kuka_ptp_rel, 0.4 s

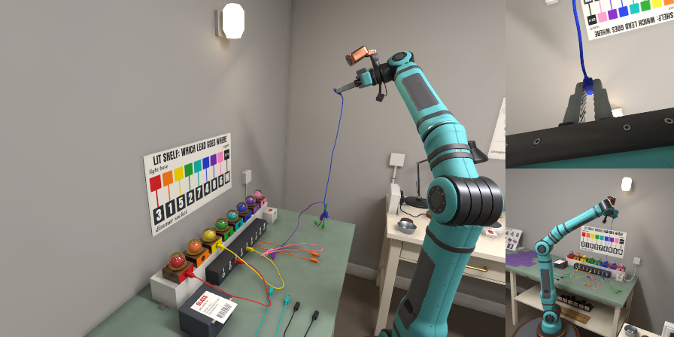R joints 52 -12 69 60 85 -52, 481 -227 683, 89 26 -37, -28 96 0, 12. Camera 6 828 681, 64 -71 -29, -74 -67 1

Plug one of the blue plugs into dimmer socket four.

GRIP(0.0)
